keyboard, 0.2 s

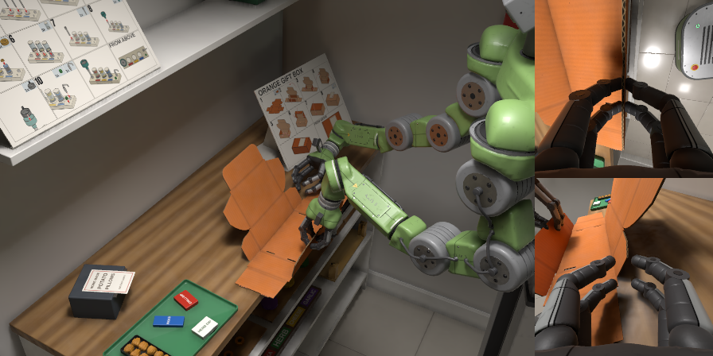R 112 1058 1495, -58 34 -74, -75 14 65, 20, tips 19 -18 146, 18 18 147, -18 18 147, -18 -18 147. L 128 1045 1210, -21 97 12, 84 24 -48, 0, tips 19 6 146, 18 -6 146, -18 -6 146, -18 6 145. Base. Camera 1961, 0 57 82, 100 0 0

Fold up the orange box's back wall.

R> a22 r1 s17 q2 L> a13 s15 q2 B -7 -4 -1.8
